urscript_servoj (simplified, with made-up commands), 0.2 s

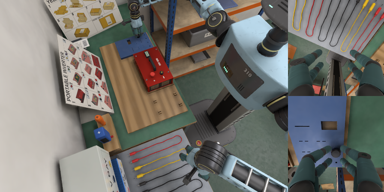R joints 48 97 -62 82 -83 77 -105, 354 -614 57, 0 0 -100, 0 -100 0, 20, tips 18 -18 131, 19 18 131, -19 18 131, -19 -18 131. L joints 110 63 -99 116 -78 94 -12, 419 241 183, 0 0 -100, 43 -90 0, 66, tips 18 41 131, 19 -41 131, -19 -41 131, -19 41 131. Torso joints 681. Base. Camera 578 235 896, -10 -43 -90, -93 36 -6
right: servoj([0.8337, 1.6911, -1.0841, 1.4231, -1.4483, 1.3413, -1.8368])
right: rq_move(210)
right: set_thumb([0.018, -0.018, 0.131])
right: set_index([0.019, 0.018, 0.131])
right: set_middle([-0.019, 0.018, 0.131])
right: set_ring([-0.019, -0.018, 0.131])
left: servoj([1.9189, 1.0982, -1.7254, 2.0253, -1.3603, 1.6399, -0.2081])
left: rq_move(105)
left: set_thumb([0.018, 0.041, 0.131])
left: set_index([0.019, -0.041, 0.131])
left: set_middle([-0.019, -0.041, 0.131])
left: set_ring([-0.019, 0.041, 0.131])
set_torso([0.681])
set_base([0.000, 0.000, 0.0000])

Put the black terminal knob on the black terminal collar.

right: servoj([0.8150, 1.6806, -1.1061, 1.4164, -1.4449, 1.2993, -1.8390])
left: servoj([1.9189, 1.0992, -1.7253, 2.0260, -1.3602, 1.6394, -0.2083])
left: rq_move(104)
left: set_thumb([0.018, 0.042, 0.131])
set_base([0.000, 0.000, -0.0004])
